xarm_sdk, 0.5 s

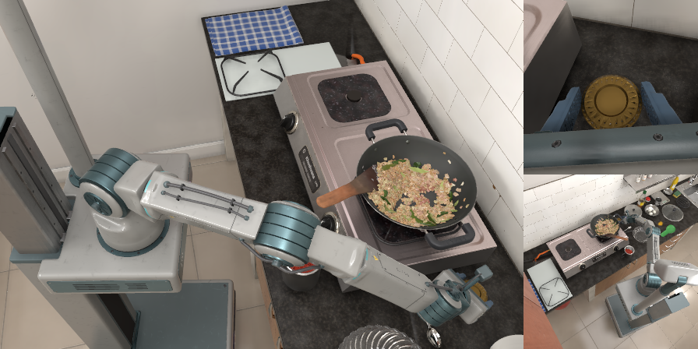R 840 -128 62, 65 39 -65, 53 -85 2, 69. Base. Camera 353 -588 1100, 0 61 -79, 100 -1 -1
arm.set_servo_cartesian([839.6, -128.4, 62.5, 178.3, -49.6, 33.2])
arm.set_gripper_position(534)
base.move(0.0, 0.0, 0.0)

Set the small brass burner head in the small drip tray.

arm.set_servo_cartesian([783.9, -153.5, 112.8, 178.3, -49.6, 34.2])
arm.set_gripper_position(497)
